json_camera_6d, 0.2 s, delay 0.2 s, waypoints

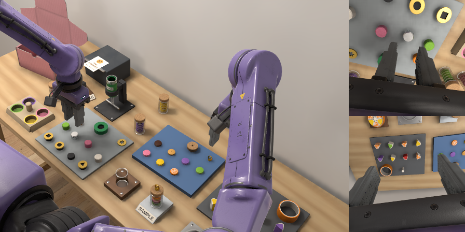R 129 72 918, -7 72 69, -82 -44 38, 94. L -291 6 1264, -7 72 69, -82 -44 38, 32. Base. Camera 983, 7 -72 -69
{"right": {"position": [0.129, 0.072, 0.918], "rotation": [-0.574, 0.537, -0.618, -0.816, -0.436, 0.378], "gripper": 0.094}, "left": {"position": [-0.291, 0.006, 1.264], "rotation": [-0.572, 0.535, -0.621, -0.817, -0.437, 0.376], "gripper": 0.032}, "base": [0.000, 0.000, 0.000]}

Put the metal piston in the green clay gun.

{"right": {"position": [0.129, 0.072, 0.918], "rotation": [-0.574, 0.537, -0.618, -0.817, -0.436, 0.378], "gripper": 0.094}, "left": {"position": [-0.297, 0.029, 1.283], "rotation": [-0.573, 0.538, -0.618, -0.817, -0.435, 0.378], "gripper": 0.032}, "base": [0.001, 0.000, 0.001]}
